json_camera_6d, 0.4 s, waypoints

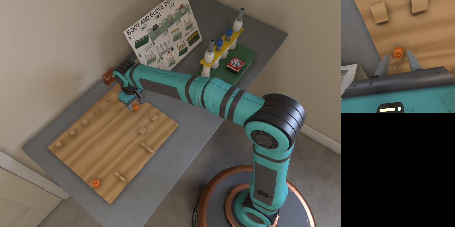R -165 -41 1106, 0 50 87, -61 68 -40, 47. Base. Camera 989, 0 -50 -87
{"arm": {"position": [-0.165, -0.041, 1.106], "rotation": [0.791, 0.532, -0.302, -0.611, 0.684, -0.398], "gripper": 0.047}, "base": [0.000, 0.000, 0.000]}

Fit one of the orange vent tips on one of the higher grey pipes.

{"arm": {"position": [-0.165, -0.028, 1.129], "rotation": [0.791, 0.532, -0.302, -0.611, 0.684, -0.398], "gripper": 0.047}, "base": [0.000, 0.000, 0.000]}
